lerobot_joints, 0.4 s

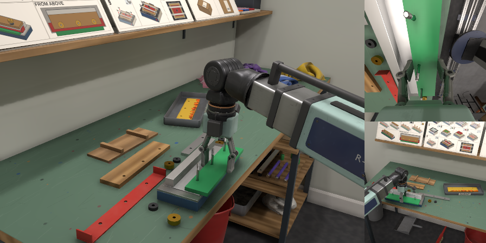R joints 19 100 44 44 0 -100 -114, 560 -176 48, 0 0 -100, -100 -8 0, 55. Torso joints 495. Base. Camera 235 565 469, 47 -81 -36, -86 -51 3
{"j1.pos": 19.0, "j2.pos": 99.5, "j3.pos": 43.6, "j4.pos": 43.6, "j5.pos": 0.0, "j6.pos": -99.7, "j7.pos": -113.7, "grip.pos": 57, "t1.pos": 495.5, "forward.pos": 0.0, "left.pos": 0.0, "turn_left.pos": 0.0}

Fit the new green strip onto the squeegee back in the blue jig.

{"j1.pos": 19.0, "j2.pos": 99.3, "j3.pos": 43.5, "j4.pos": 43.5, "j5.pos": 0.0, "j6.pos": -99.5, "j7.pos": -113.7, "grip.pos": 73, "t1.pos": 495.5, "forward.pos": 0.0, "left.pos": 0.1, "turn_left.pos": 0.0}
